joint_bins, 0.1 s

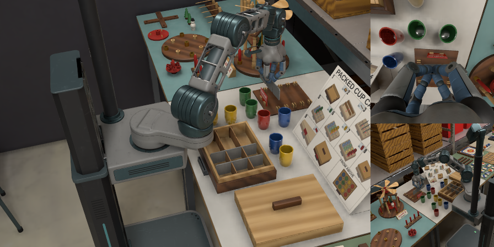R joints 36 -74 42 71 -1 67 -9, 570 205 132, 0 0 -100, 66 75 0, 4, tips 0 -11 157, 12 0 157, 0 12 157, -12 0 157. Torso joints 588. Base. Camera -40 -1197 1142, 14 77 -63, 97 -24 -7

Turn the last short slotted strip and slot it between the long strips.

137 119 121 139 129 124 115 0 128 128 128 128 128 128 128 128 128 128 128 128 128 128 128 128
